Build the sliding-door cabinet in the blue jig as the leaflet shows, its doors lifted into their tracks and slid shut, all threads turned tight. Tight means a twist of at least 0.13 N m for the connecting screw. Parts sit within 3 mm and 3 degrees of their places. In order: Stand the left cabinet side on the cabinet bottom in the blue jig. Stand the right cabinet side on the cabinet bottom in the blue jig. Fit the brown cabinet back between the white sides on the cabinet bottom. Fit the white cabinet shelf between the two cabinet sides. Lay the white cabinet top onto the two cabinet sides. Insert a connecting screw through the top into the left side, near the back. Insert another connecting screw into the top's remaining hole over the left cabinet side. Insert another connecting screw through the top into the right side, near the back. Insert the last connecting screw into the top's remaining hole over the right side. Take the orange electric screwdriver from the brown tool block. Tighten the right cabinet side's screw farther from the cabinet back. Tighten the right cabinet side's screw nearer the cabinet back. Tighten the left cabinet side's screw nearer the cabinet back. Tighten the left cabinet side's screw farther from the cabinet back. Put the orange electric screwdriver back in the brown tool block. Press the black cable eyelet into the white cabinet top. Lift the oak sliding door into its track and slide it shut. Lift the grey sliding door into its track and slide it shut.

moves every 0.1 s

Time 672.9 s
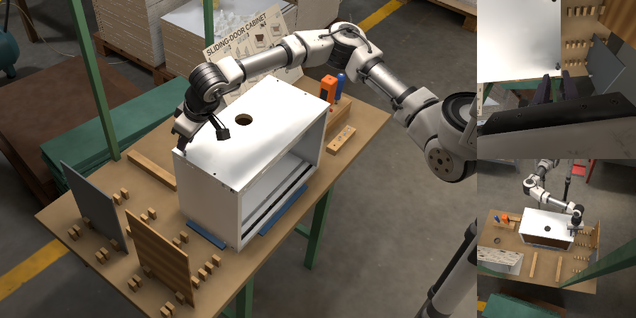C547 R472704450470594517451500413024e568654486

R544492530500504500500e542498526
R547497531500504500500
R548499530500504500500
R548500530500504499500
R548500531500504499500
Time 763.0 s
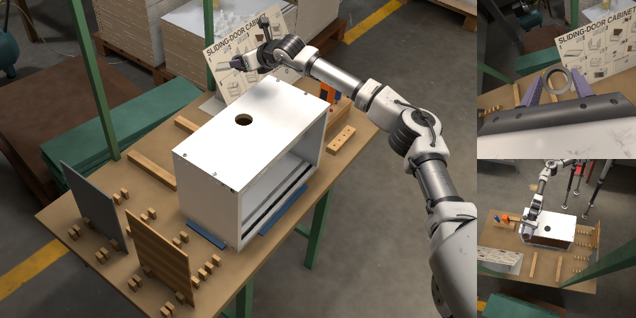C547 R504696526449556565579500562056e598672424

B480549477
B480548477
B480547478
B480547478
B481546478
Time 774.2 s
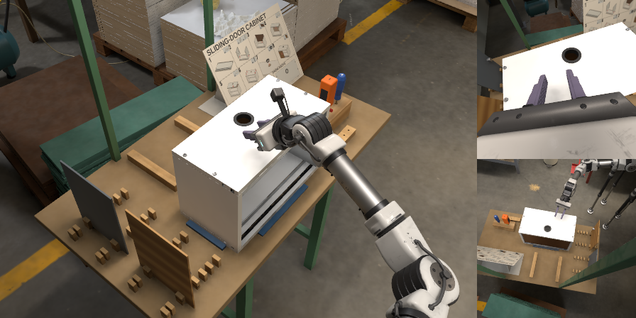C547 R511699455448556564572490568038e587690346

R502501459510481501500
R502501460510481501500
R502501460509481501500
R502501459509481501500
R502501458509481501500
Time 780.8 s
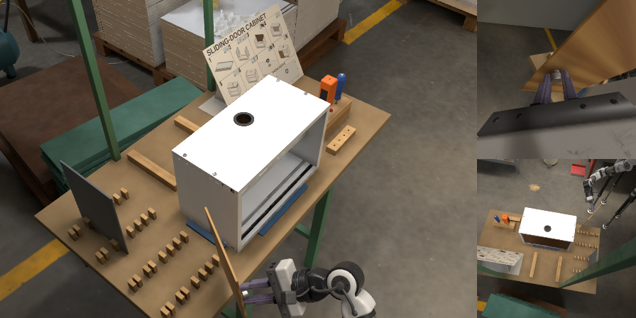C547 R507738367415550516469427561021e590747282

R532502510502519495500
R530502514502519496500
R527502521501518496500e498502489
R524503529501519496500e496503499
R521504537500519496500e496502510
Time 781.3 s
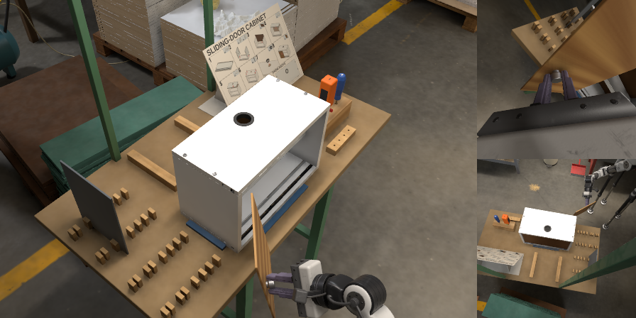C547 R522739375430556544485428568021e590747274

R519504542500519496500e496502518
R517504546500519496500e495501524
R516505548501519496500e494500527
R516505551501519496500e495497530
R516505554500518496500e496494535
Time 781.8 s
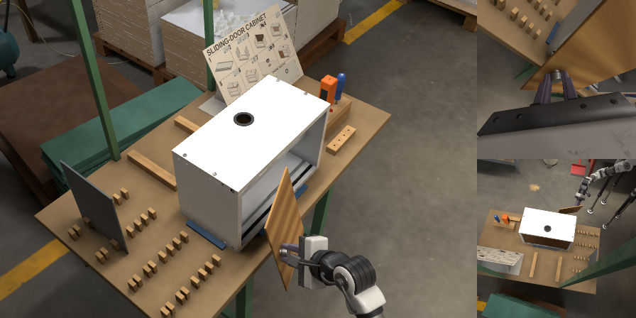C547 R531742398452561563504430571021e589747286

R515506556500517497500e498490539
R513507556500515498500e498487540
R512507556500512498500e498484540
R510506555499510498500
R508506549500509499500
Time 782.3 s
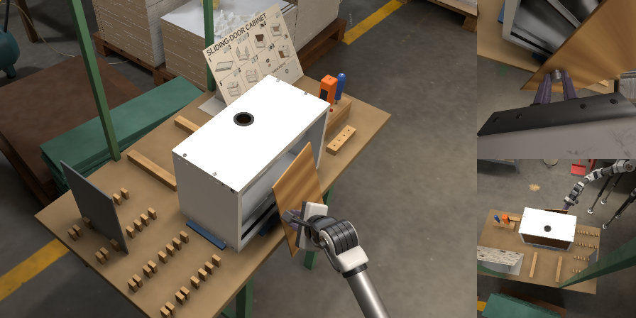C547 R539745427471565570518431571021e589739307

R503504542500508499500
R495502530
R488500521
R490500510501500500500
hold
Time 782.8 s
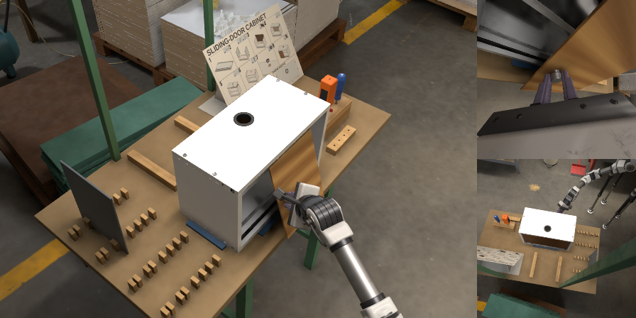C547 R537747441477566572523432570021e586734319

R500498500
hold
hold
hold
hold
R492498504501501500500
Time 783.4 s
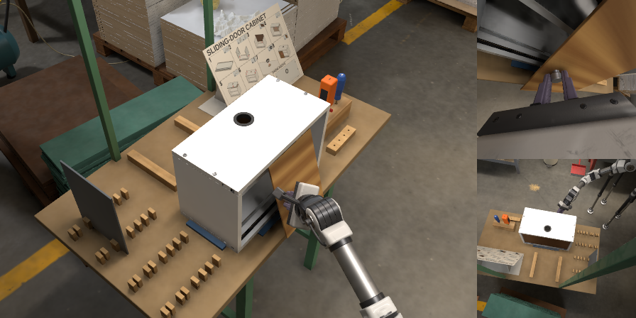C547 R536747441477565572523432569021e586734319

R484498509500502501500
R479498512
R482498512
R488497508
R495496505
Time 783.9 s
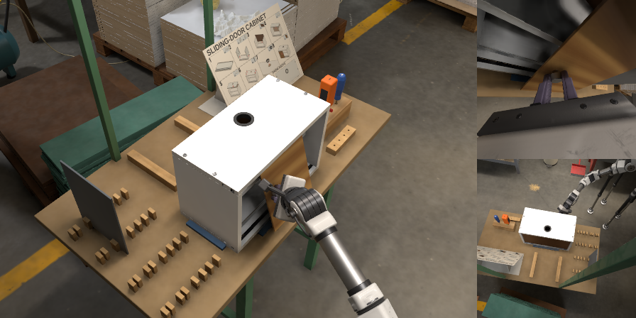C547 R528746446477566572525432569021e582731326

R498495502
R499496500
R499496500
hold
R499497501
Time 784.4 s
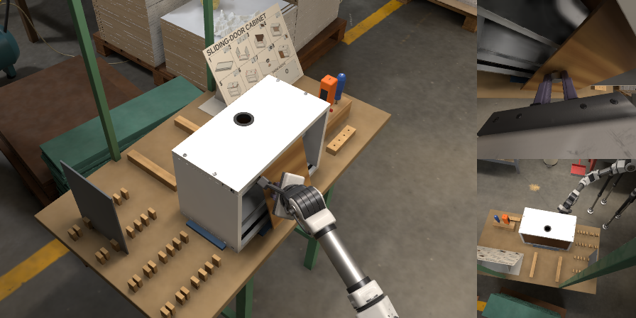C547 R528745447477566572525432569021e582730327

R499497501
hold
hold
hold
R500498502503500500500
R499498504505500500500
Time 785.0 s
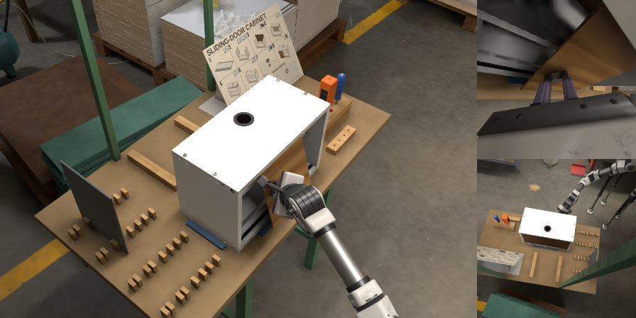C547 R528744448477564573525431568021e581730327

R499499506506500500500
R498499506506501502500
R496500506507501504500
R493500506507500506500
R492499507507500507500
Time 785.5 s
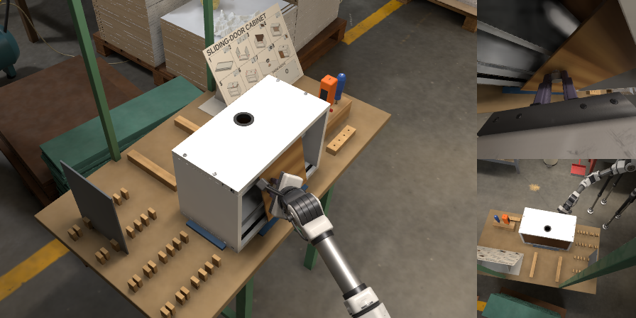C547 R525744451474554580530426560021e580733325

R492499507508500508500
R491500507508500508500
R491501507508500508500
R493501505506499507500
R495503503504499504500
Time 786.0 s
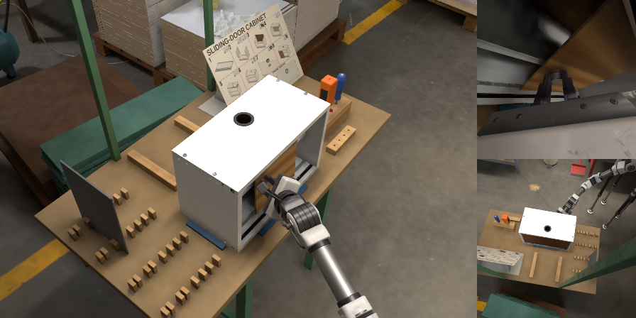C547 R521745454467541585540424552021e576738323

R498503502502499502500
R497503502502500502500
R498502502501499501500
R497502502501499501500
R497500502501499501500
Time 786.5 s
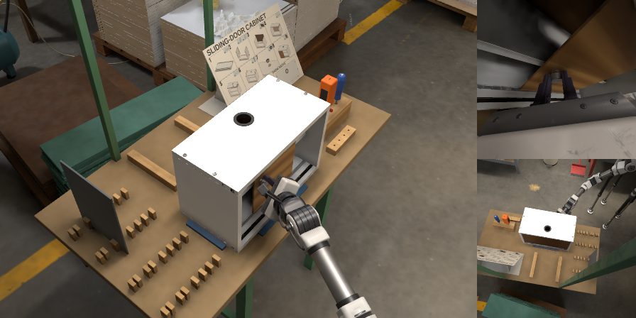C547 R520746455465538586541424551021e575738323

R496500501
R498501500500500500500
R500501499
R500501499500501500500
hold
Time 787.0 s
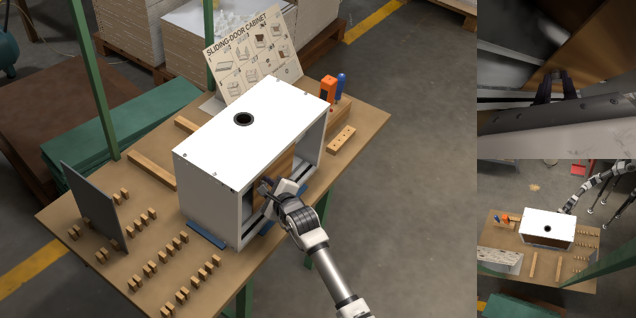C547 R520746455465538586542424550021e575739322

hold
hold
R497500496502496502500
R493500492504492505500
R489500488506489507500
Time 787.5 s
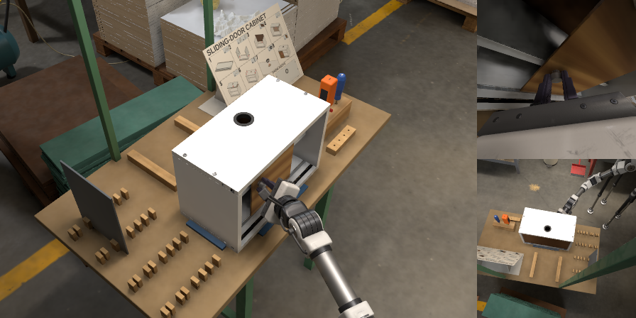C547 R519746454460535585542424550021e576739321

R487499486507487509500
R488499486507486509500
R490499487507487508500e521487499
R491499487506489507500e507498496
R490499486506488508500
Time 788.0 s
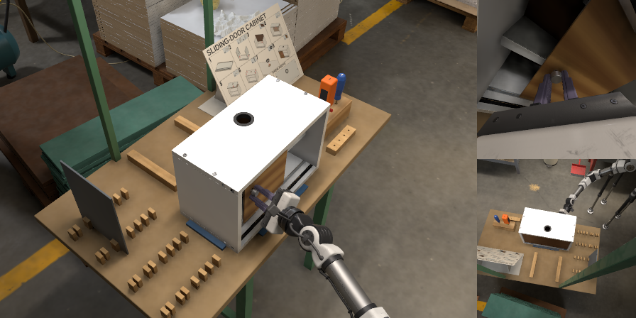C547 R513746446437517576541424551021e585735318

R488498484507487509500
R485498481508487509500
R484498479507489507500
R484498478505494504500
R485498480502498502500
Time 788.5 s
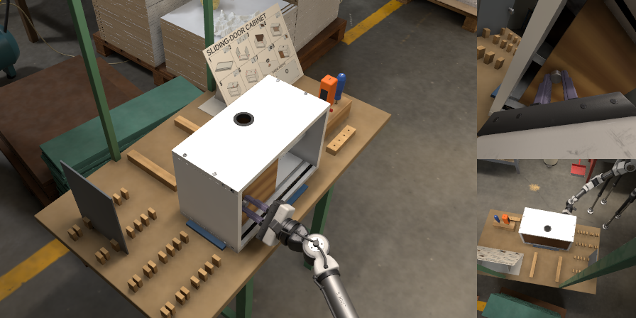C547 R505746436425502566542424550021e575746312

R489499485
R493499491
R495499494
R496499495
hold
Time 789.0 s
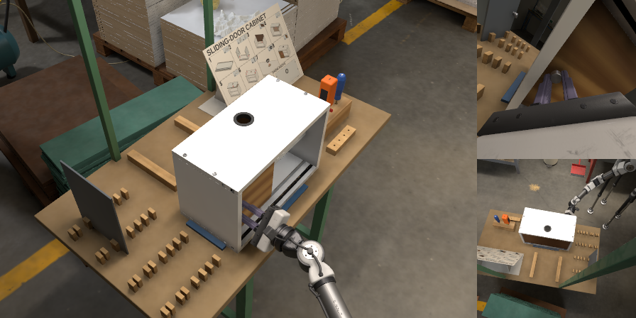C547 R503746433425502566542424550021e574748308

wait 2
R498499499
R499499500501499501510
R499499501501499501506
R499499500
hold
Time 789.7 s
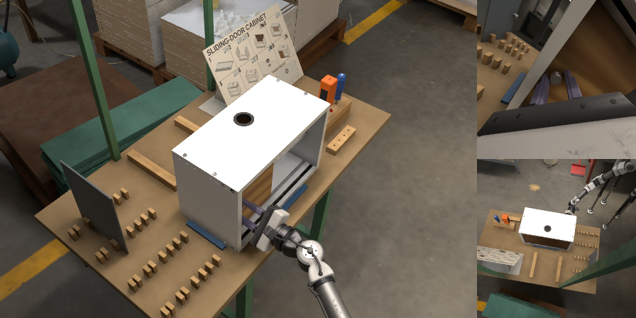C547 R502745433424501565542424550028e574748308

R502500499
R509500493
R518499485
R527495478e514505475
R530489476e516503474
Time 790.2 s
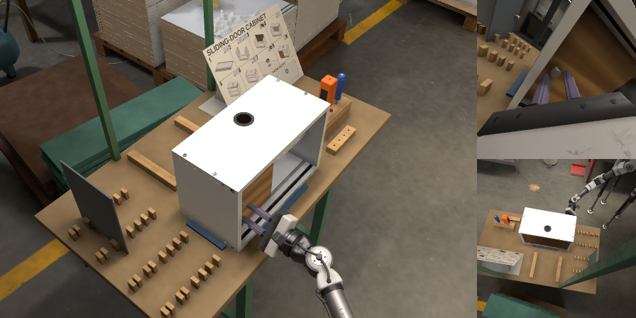C547 R509744428425501566542424550027e576750302

R524472481e521496483
R515455488e525488496
R510445493e529480505
R509443494e530477508
R509443494499500500500e529474510
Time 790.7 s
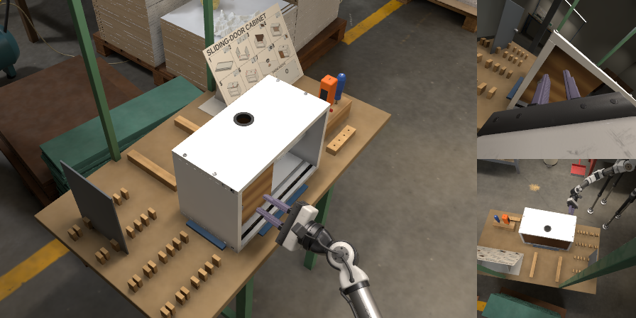C547 R517723421424501565542424550027e589743299

R510444494498500500500
R516448495495498499500
R522454497490497498503
R527468499486497498500
R528484500483496498500
